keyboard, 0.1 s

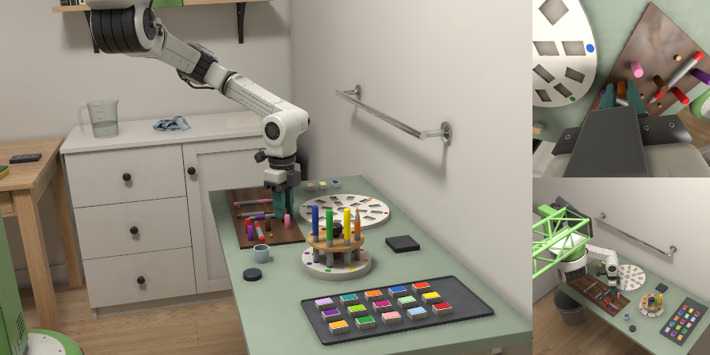R 20 537 1322, 0 100 0, -63 0 -77, 22. Base. Camera 1334, -2 32 95, 100 5 0

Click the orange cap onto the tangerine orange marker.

> x21
